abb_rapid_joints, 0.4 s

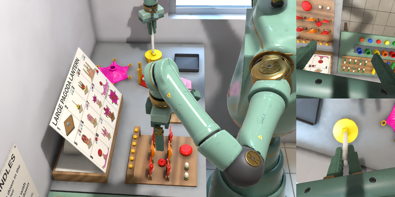R joints 95 48 -119 66 -99 77 -137, 533 -419 165, 0 0 -100, 77 64 0, 11. L joints 78 82 -51 124 158 -143 100, 325 384 392, 0 0 -100, 0 100 0, 110. Torso joints 422. Base. Camera 180 1082 1220, 18 -69 -70, -98 -21 -5
T_ROB_R: MoveAbsJ [95.5,48.4,-119.1,66.3,-98.7,77.2,-137.0], vmax, fine, tool0;
T_ROB_R: g_MoveTo 10.8;
T_ROB_L: MoveAbsJ [77.9,82.2,-51.0,124.2,158.1,-143.1,99.8], vmax, fine, tool0;
T_ROB_L: g_MoveTo 110.0;
Set_torso [422.0];
Set_base [0.0,0.0,0.0];

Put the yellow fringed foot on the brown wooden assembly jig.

T_ROB_R: MoveAbsJ [99.7,50.0,-119.7,69.6,-99.9,80.6,-136.9], vmax, fine, tool0;
T_ROB_R: g_MoveTo 0.2;
T_ROB_L: MoveAbsJ [77.9,82.3,-51.0,124.2,158.1,-143.0,99.7], vmax, fine, tool0;
Set_base [0.2,0.3,0.0];
